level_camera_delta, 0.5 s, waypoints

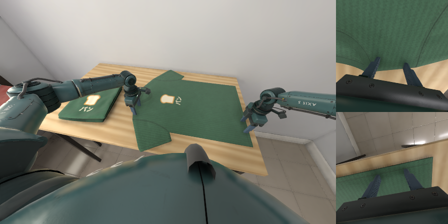R 415 509 334, -1 100 -1, -20 -1 -98, 64. L -190 510 457, -1 100 0, -19 0 -98, 64. Base. Head 12 50. Camera 532, 0 77 64, 100 0 0

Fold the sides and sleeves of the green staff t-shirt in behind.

R500508499500499500500 L501508499499500500500 B500500500 E499499
